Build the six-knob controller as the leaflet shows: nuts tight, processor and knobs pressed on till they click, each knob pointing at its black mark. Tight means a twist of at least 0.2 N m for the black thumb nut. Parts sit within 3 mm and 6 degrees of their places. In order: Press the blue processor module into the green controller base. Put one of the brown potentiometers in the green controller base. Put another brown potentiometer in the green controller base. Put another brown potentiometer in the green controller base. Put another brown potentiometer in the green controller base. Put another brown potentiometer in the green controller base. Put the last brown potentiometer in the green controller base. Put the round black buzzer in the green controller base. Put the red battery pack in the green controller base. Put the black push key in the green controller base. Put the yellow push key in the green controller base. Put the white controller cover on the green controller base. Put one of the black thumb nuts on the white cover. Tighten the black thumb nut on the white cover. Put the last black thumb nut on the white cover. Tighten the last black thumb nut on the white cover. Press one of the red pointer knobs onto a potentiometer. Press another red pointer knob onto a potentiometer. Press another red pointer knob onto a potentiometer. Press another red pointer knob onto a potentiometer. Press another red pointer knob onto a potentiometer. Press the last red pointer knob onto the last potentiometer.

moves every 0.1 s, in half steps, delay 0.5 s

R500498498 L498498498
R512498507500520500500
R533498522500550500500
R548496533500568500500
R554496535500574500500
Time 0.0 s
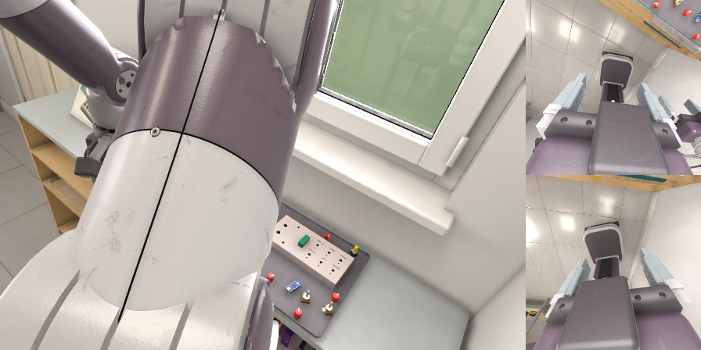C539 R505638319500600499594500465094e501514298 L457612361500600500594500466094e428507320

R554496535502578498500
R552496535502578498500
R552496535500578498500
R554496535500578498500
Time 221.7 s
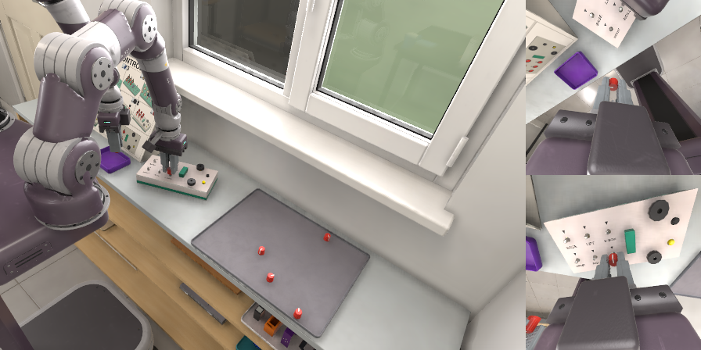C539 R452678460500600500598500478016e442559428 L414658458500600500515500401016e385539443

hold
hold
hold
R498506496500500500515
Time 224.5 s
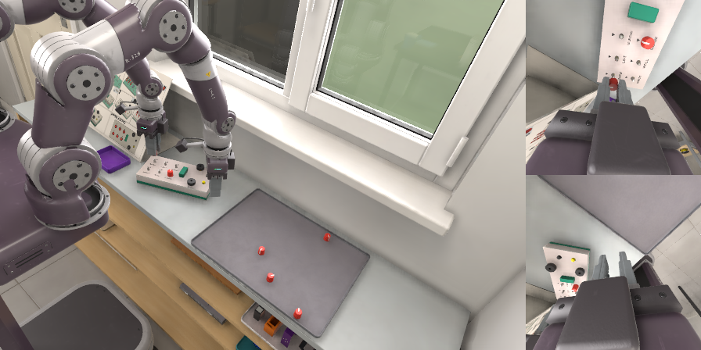C539 R489665429500600500518500402022e463547404 L435671477500600500479500402016e402557456

L500510498
L498508498
L498506500
L498506500
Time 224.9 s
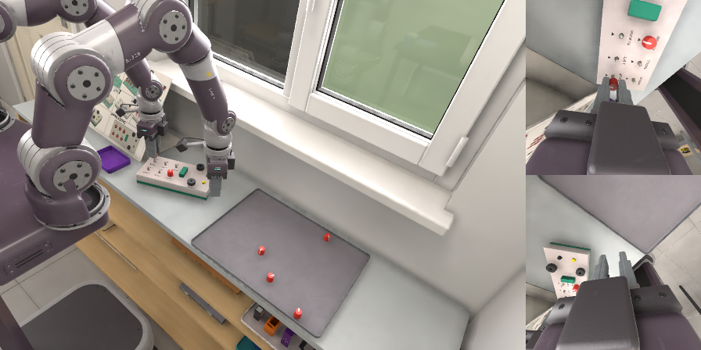C539 R489665429500600500517500401022e463547404 L435675477500600500479500402016e403559457

L498508500
L498508500
L498508500
L498508498
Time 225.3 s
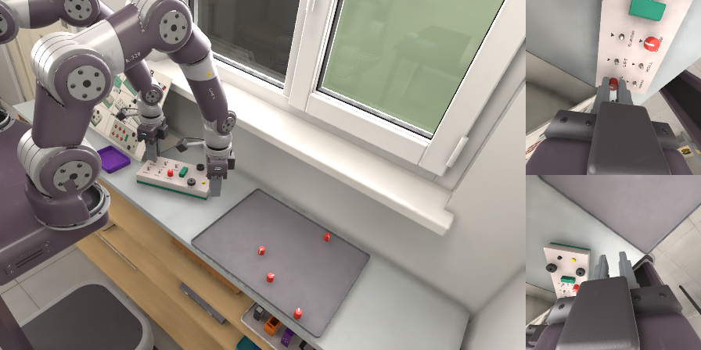C539 R489665429500600500517500401022e463547404 L435677477500600500479500402016e404561458

hold
hold
R500500500500500500507 L498506498500500500515
L498506498500500500506
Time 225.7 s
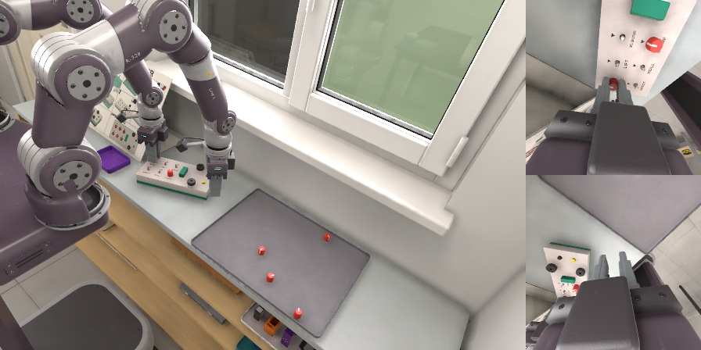C539 R489665429500600500517500401022e463547404 L435679477500600500479500402016e405562458

hold
hold
R500498494500502500500 L498492500
R521502479500522500500 L496468502500494500500
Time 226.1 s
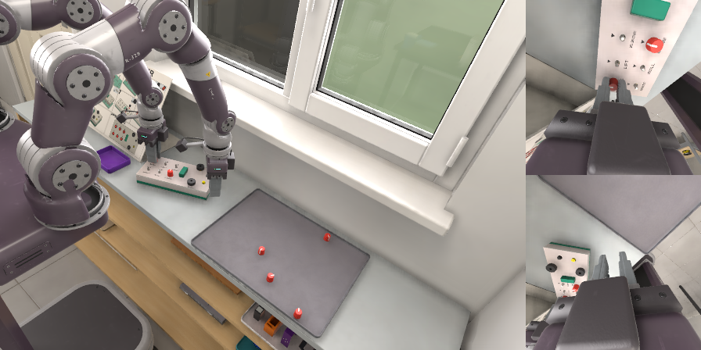C539 R489665429500600500517500401029e463548404 L435679477500600500479500402018e405562458

R546508463500544500500 L488442505500484500500
R567512448500562500500 L463440518500460500500
R578514438500572498500 L436454532500436500500
R580514436498576498500 L421470544500424500500
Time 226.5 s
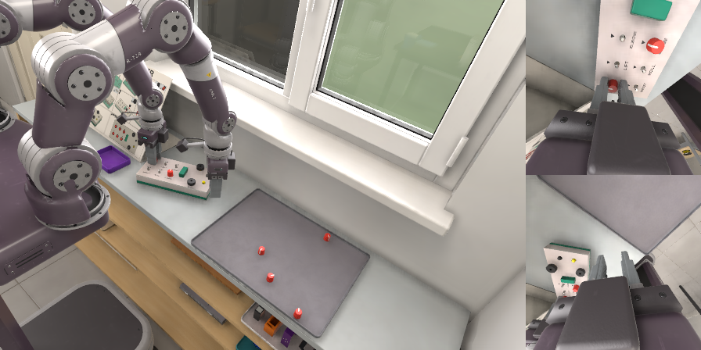C539 R489665428499600500516500401029e463548404 L435679477500600500479500402022e405562458

R580514436498578498500 L415480547500420500500
R582516435498578498500 L413486547500420502500
R578520436498574498500 L413488545500422502500
R559530451498558498500 L422490540500430502500
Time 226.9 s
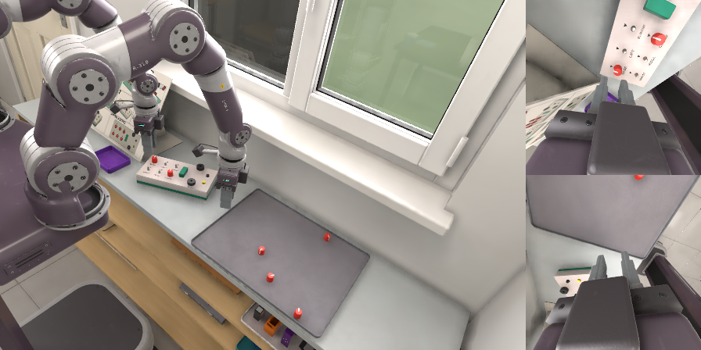C539 R502668418499600501474500403029e472551399 L428668481501600501506501400022e397553458

R540536468500540498500 L434492534500440500500
R519524483500522498500 L459494522500464500500
R504508494
hold
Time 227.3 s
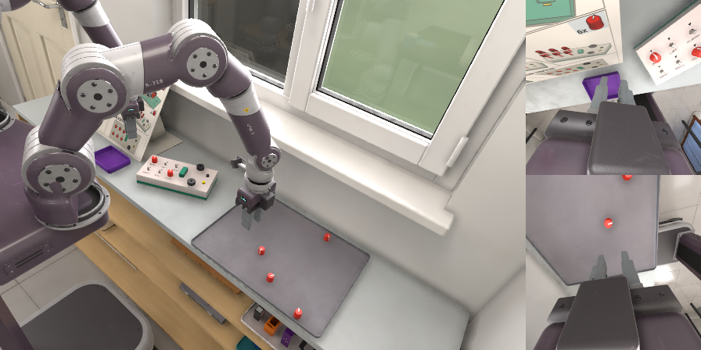C539 R519672405499600500427499432029e483557391 L410665491501600500560500420022e386548464

hold
hold
hold
hold
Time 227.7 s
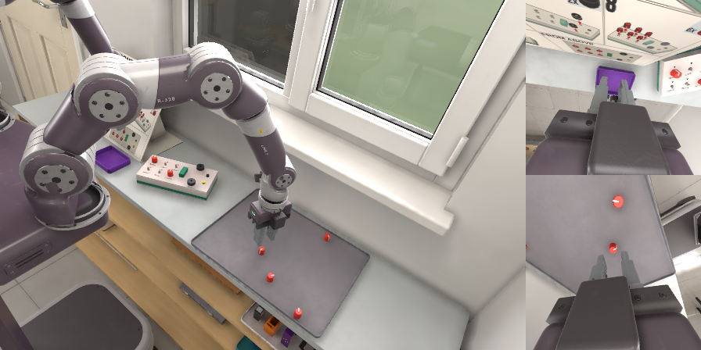C539 R525678401499600500415499448029e487563389 L402664495501600500580499440022e380547466

R498496500
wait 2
R498498500
hold
R498512500
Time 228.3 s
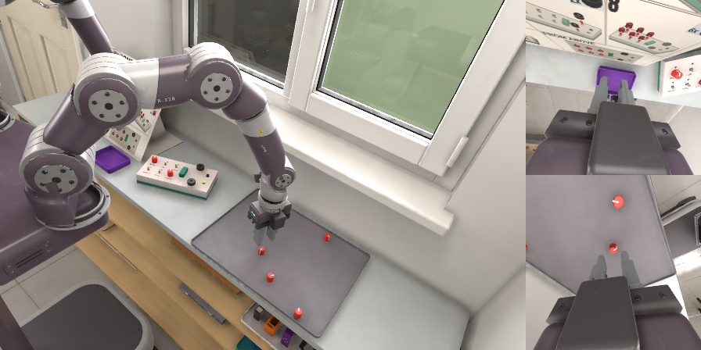C539 R525678401499600500415499448029e487562389 L402664495501600501580500440022e381547466

R498534500
R498550500
R498554500
R498540500
R498518500
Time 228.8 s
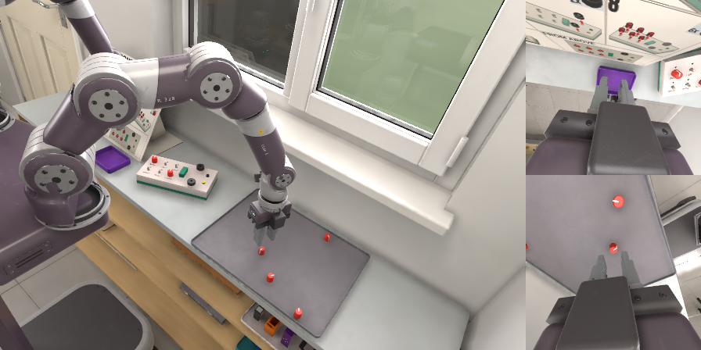C539 R525678401499600500415499448029e488563389 L402664495501600501580500440022e381547466

hold
hold
R498498498500502498471
hold
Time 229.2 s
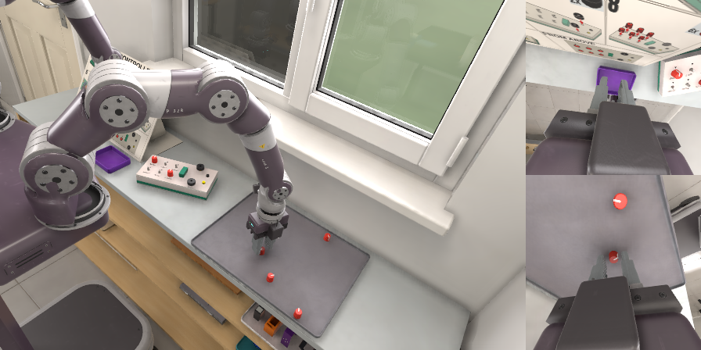C539 R525689401499600500415499448029e491572390 L402664495501600501580500440022e381547466

R498498500500500500500
hold
hold
hold
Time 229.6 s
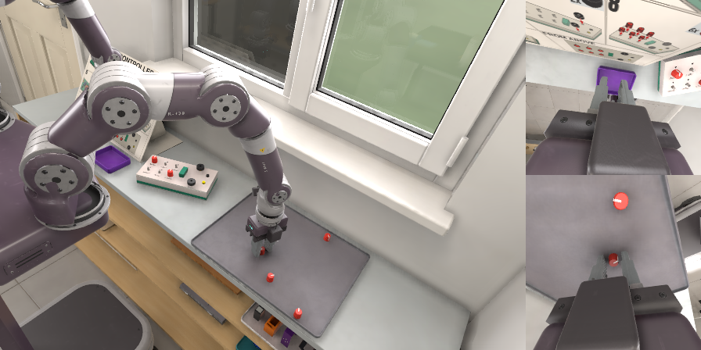C539 R525690401500600500415500448029e491572390 L402664495501600501580500440022e381547466

hold
hold
R498492500
R498464500
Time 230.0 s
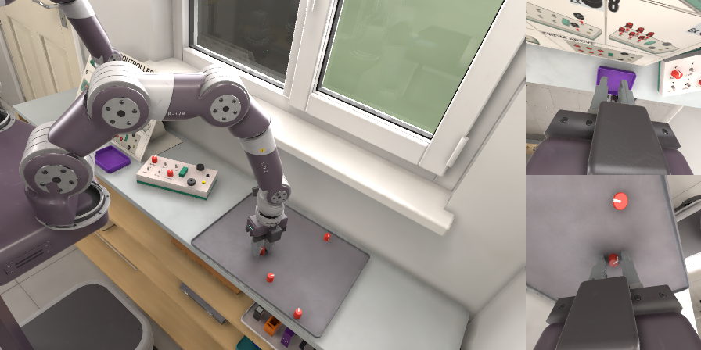C539 R525690401500600500415500448016e491572390 L402664495501600501580500440022e381547466

R496436500500496500500
R485426509500472500500
R473432522498446500500
R460450538498430502500
R449468547500424502500
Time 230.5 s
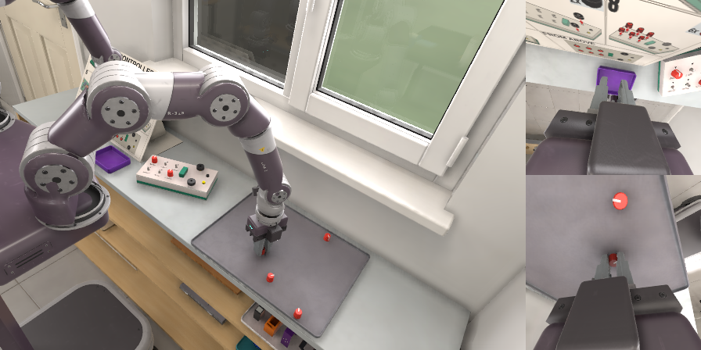C539 R525687401500600500415500448016e490569390 L402664495501600500580500440022e381547466

R445482553500422502500
R443488553500424502500
R443492555500424502500
R443494555500424502500
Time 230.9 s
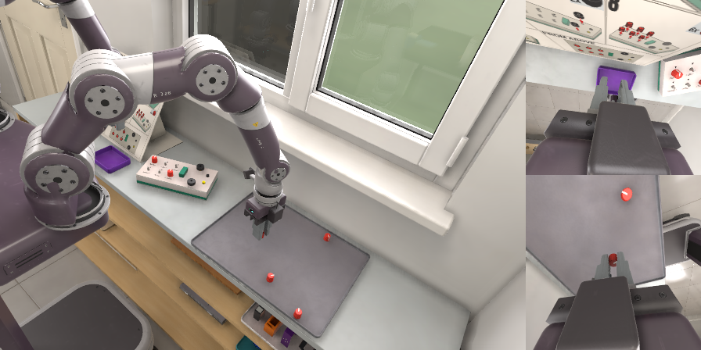C539 R520673405500600499437500423016e483558392 L402664495501600501580500440022e381547466

R441494553500424500500
R441494553502422500500
R441494555502422502500
R443492555500424502500
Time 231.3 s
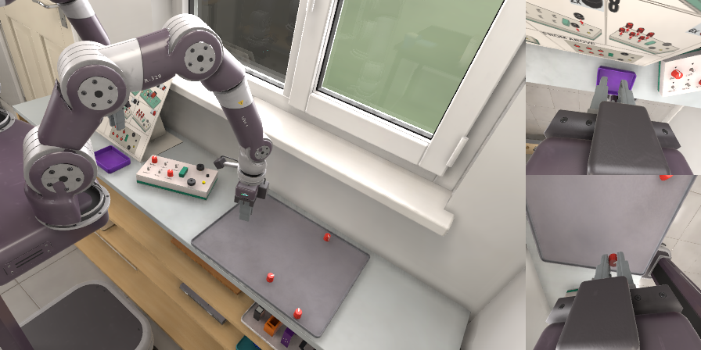C539 R509671417500600499489499401016e476554399 L402664495501600501580500440022e381547466

R443492555500424502500
R443494555500422502500
R443494555500422500500
R443494553502424500500
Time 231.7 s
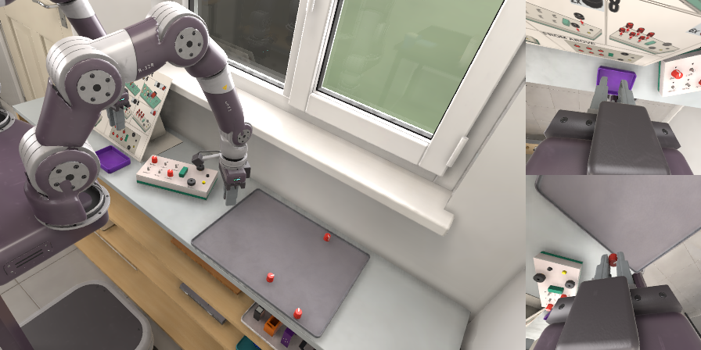C539 R497670429501600500544499410016e468552405 L402664495501600501580500440022e381547466

R441494553502424502500
R443494555500424502500
R443494555500424500500
R443494553500424500500
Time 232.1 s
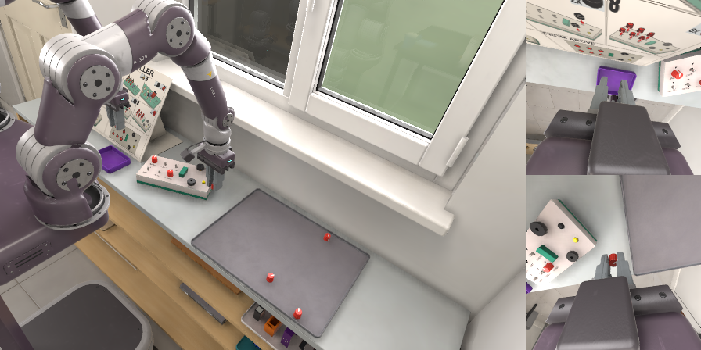C539 R485668441501600499586499449016e461552412 L402664495501600501580500440022e381547466

R443494553502424502500
R443494553500422502500
R443496553500424500500
R445500551500426500500
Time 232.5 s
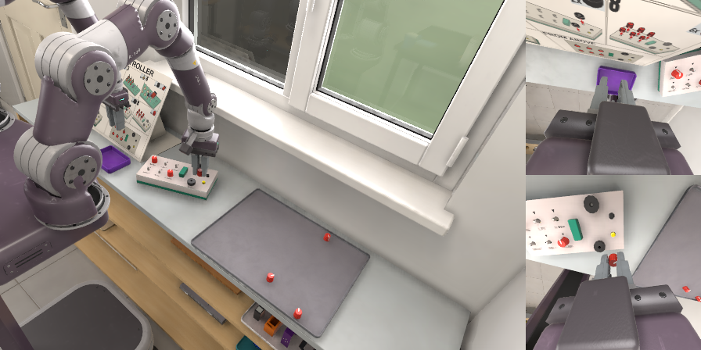C539 R473667452501600499600499503016e453552418 L401664495501600501580500440022e381547466

R453510543502438502500
R466522532502454502500
R481528517502474500500
R494526504
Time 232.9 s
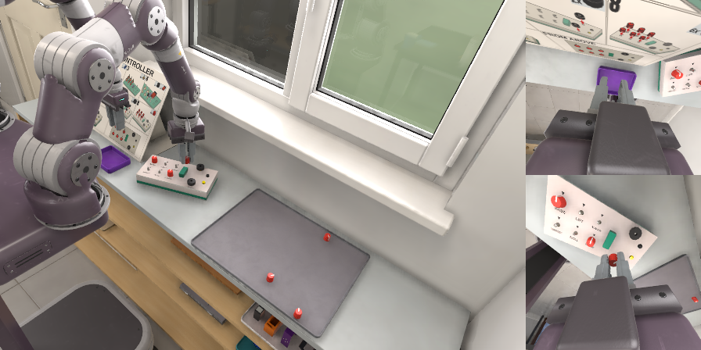C539 R461666464501600499583500556016e446554424 L401664495501600501580500440022e381547466

R500516498
R500506498
R500502498
hold
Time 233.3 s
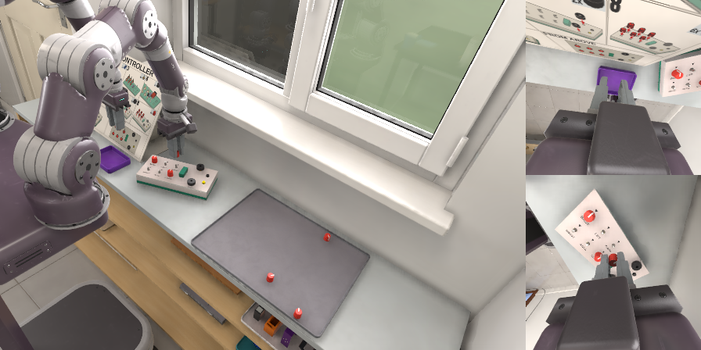C539 R454670472501600499558500581016e442559430 L401664496501600500580500440022e381547466

hold
hold
hold
hold
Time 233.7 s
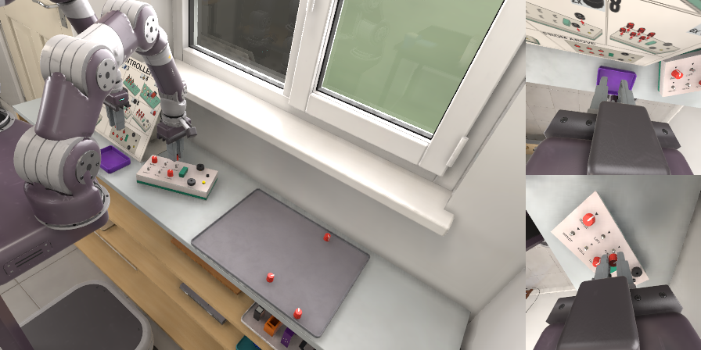C539 R454673472501600500558500582016e442560430 L401664495501600500580500440022e381547466

R500498496
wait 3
R500510498
R500520498500498502500
R500520498
R500516498
R500510498
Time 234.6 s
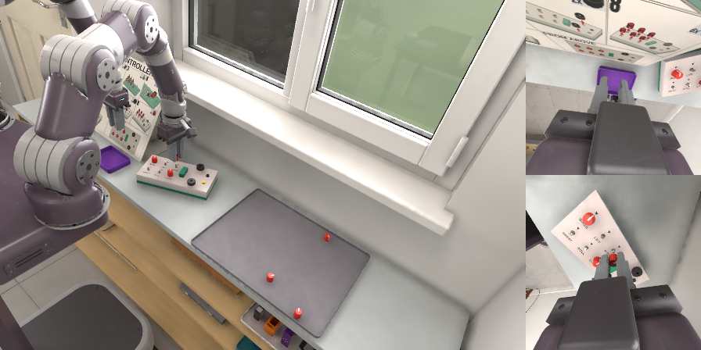C539 R454673471501600500558500582016e442560430 L401664496501600500580500440022e381547466

R500508498
R500506498
R500508498
R500510498
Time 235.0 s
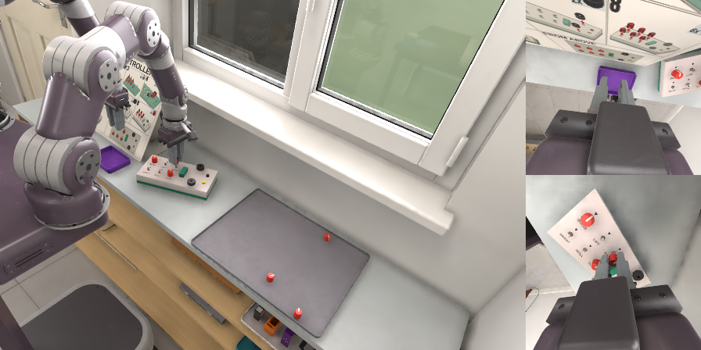C539 R454677471500600499557501582016e443563432 L401664496501600500580500440022e381547466

R500508498
R498506498
R498508498
hold
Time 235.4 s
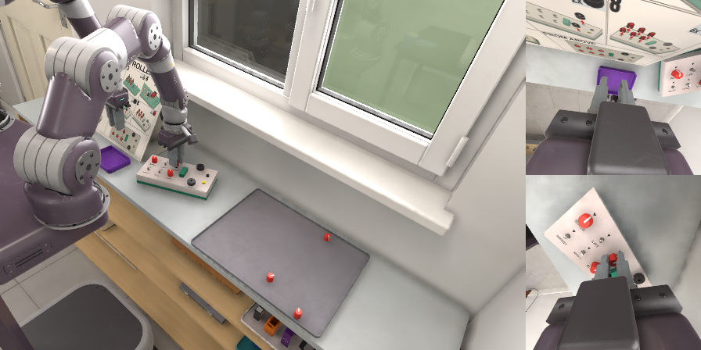C539 R454679471500600500557500582016e443565433 L401664495501600500580500440022e381547466

R500506498
hold
hold
R500506498500500500514
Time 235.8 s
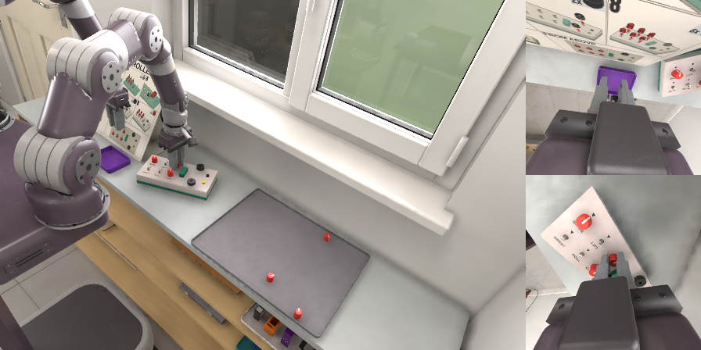C539 R454681471500600500557500582016e443566433 L401664496501600500580500440022e381547466

R500506498500500500506
hold
hold
R500480496502502498500
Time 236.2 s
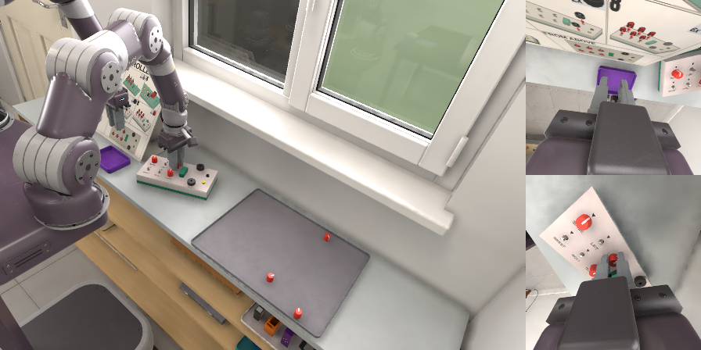C539 R454681471500600499557501582016e444566433 L401664495501600500580500440022e381547466

R504452494502506498500
R529440484504516496500
R570454464506534494500
R601476450508546494500
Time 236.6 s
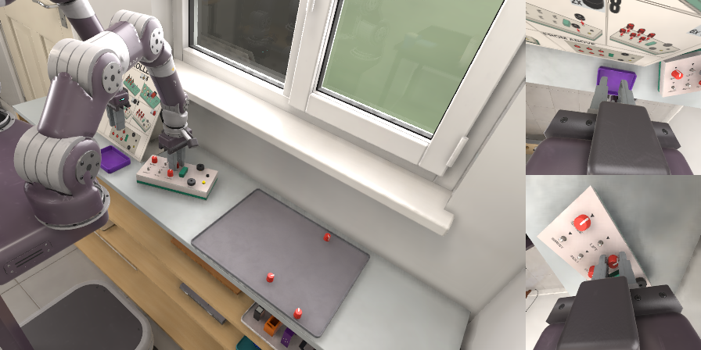C539 R454682471500600499557501582022e444567434 L402664496501600500580500440022e381547466

R613492442508552492500
R616500440510552493500
R615500442512552493500
R616502440512552493500
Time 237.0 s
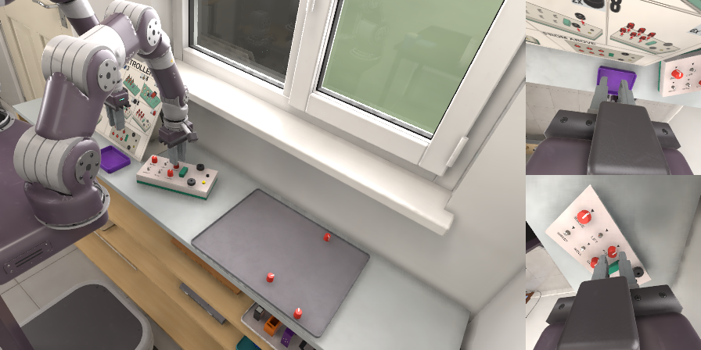C539 R459673469502600502565497576022e446558427 L401664496501600500580500440022e381547466

R616502440512552495500
R616500440514550495500
R618500441516552495500
R618502439516552495500
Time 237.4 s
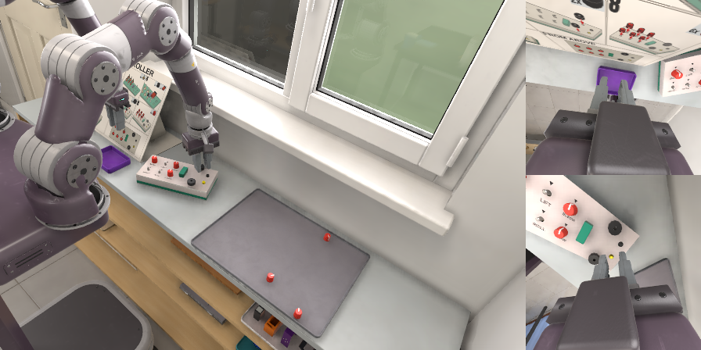C539 R483671457508599508588489546022e459556418 L402664496501600500580500440022e381547466

R618500439516550497500
R618500439518550497500
R616502440520550497500
R614502440520550499500
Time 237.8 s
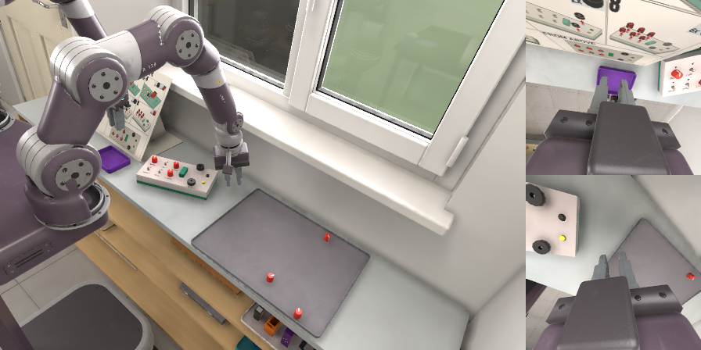C539 R504672446514598513598484514022e468557411 L402664495501600500580500440022e381547466

R616500438522550501500
R613500442522548501500
R611504444522548501500
R595512457520540501500
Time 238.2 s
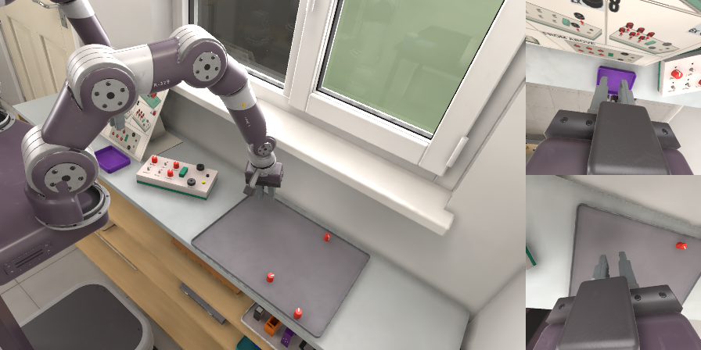C539 R532672432522595520594484470022e483563399 L402664495501600500580500440022e381547466

R569522476514528499500
R539522492508514498500
R514510499
R502500500
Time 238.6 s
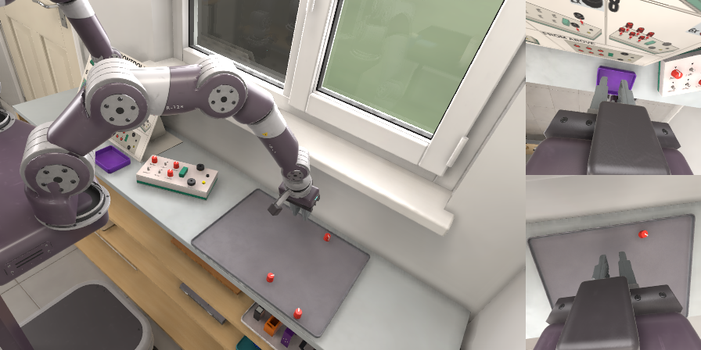C539 R557673420529592525577494437022e493573389 L402664495501600501580500440022e381547466

hold
hold
hold
hold
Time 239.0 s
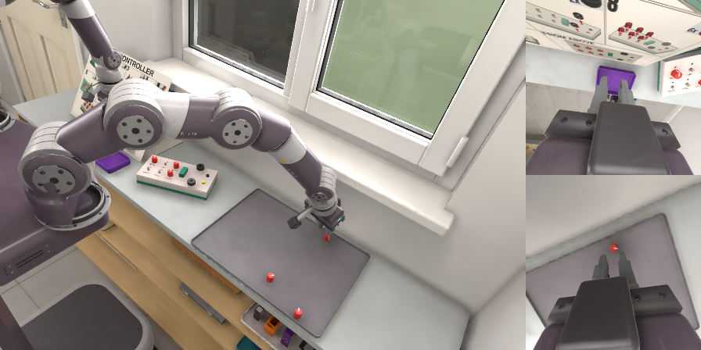C539 R570678415532590528565501424022e498582386 L402664495501600501580500440022e381547466

R498496502
hold
R498496502
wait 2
R504518506500500500507
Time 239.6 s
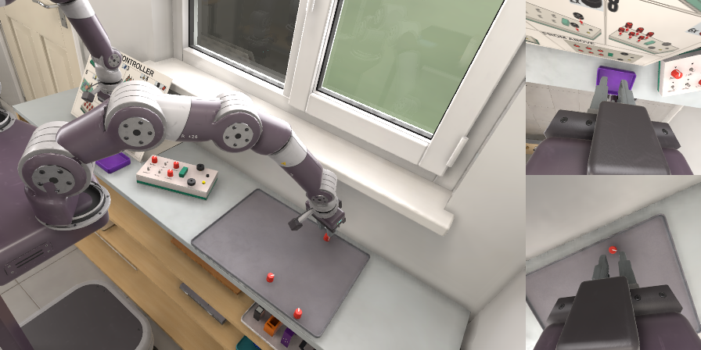C539 R570678415533590528565500424022e498582387 L402664495501600501580500440022e381547466

R511540515
R515550517
R515544515500500498500
R508526508
R500508502
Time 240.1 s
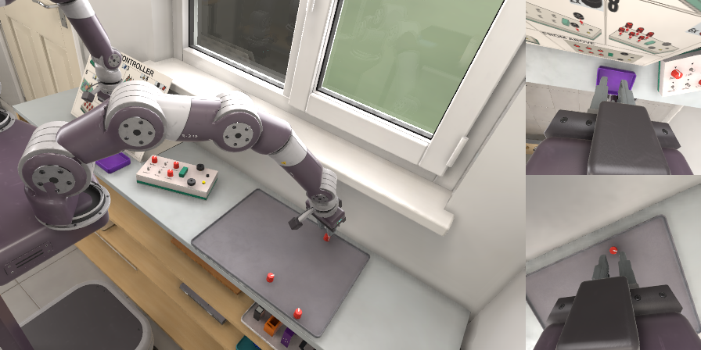C539 R570678416533590528565500424022e499584387 L402664495501600501580500440022e381547466

hold
hold
R498496500500500500471
hold
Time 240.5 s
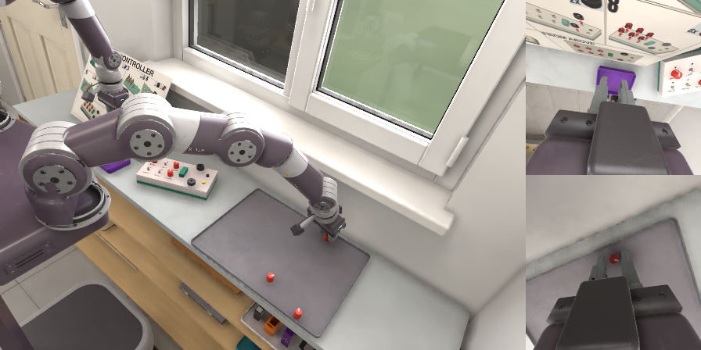C539 R574688419532590528565500424029e501594389 L402664495501600501580500440022e381547466

hold
hold
R496492498
R487468489
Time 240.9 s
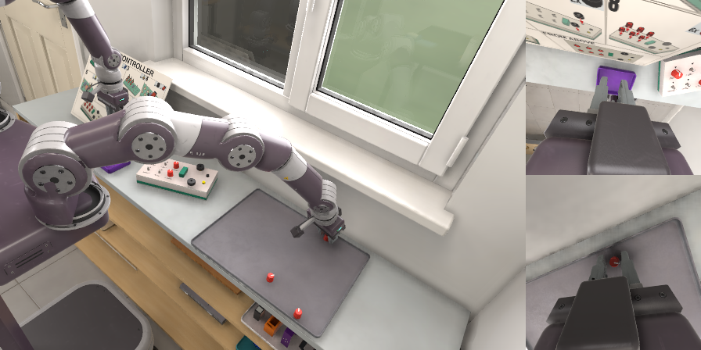C539 R574689419533590528565500424029e501594389 L402664495501600501580500440022e381547466

R471440482498496500500
R443426489488476501500 L496500500500500500500
R414432501478454503500
R391452520474440505500 L498498500
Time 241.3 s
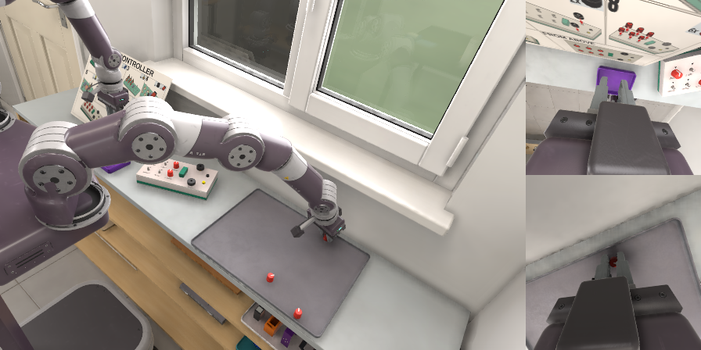C539 R574689419533590528565500424015e501594389 L402664495501600501580500440022e381547466

R380474535474434507500
R379488541476434507500
R379492543478434507500
R377492545479432509500
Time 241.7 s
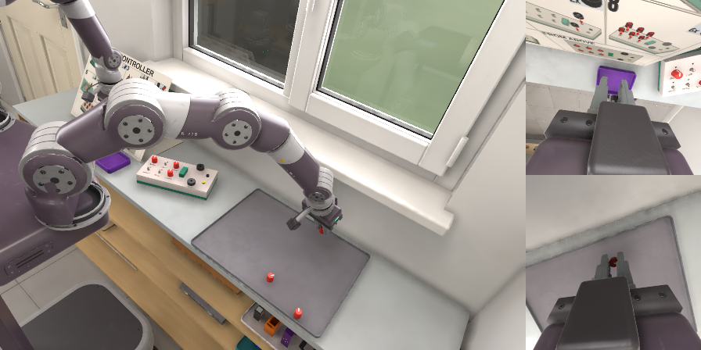C539 R563675417529592526577494436015e495576388 L402664495500600500580500440022e381547466

R375490545483430511500
R375490545485430511500
R377490545489430513500
R377492543491430516500
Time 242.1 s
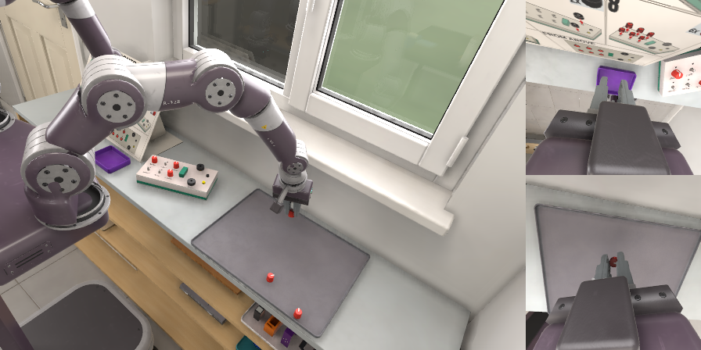C539 R541672425516596521596489475015e488567393 L402664495500600500580500440022e381547466

R377492543495430516500
R377490545497430516500
R377490545499430518500
R377490543503430520500
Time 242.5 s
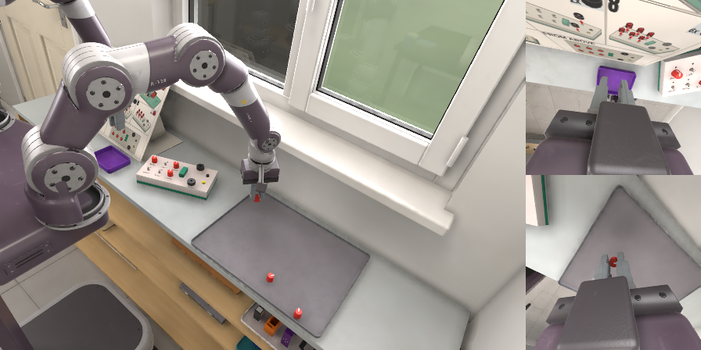C539 R512670436499599512595497532015e476559403 L402664495500600500580500440022e381547466

R377490543507432520500
R377488545509432523500
R377488545511432523500
R379490543513434525500
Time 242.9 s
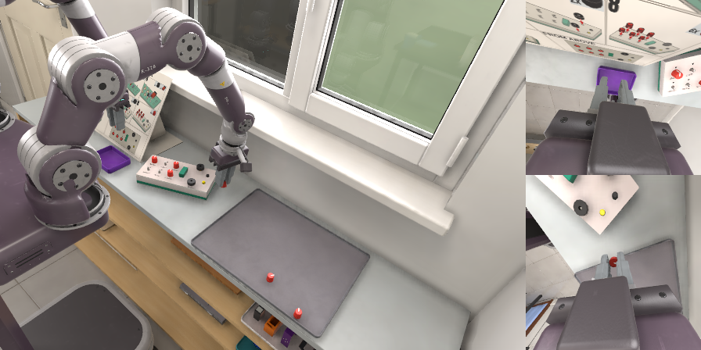C539 R486668445484599504566508575015e466556411 L402664495500600500580500440022e381547466

R386494540515438525500
R412506531513454521500
R441520521509470515500
R471526508506484508500
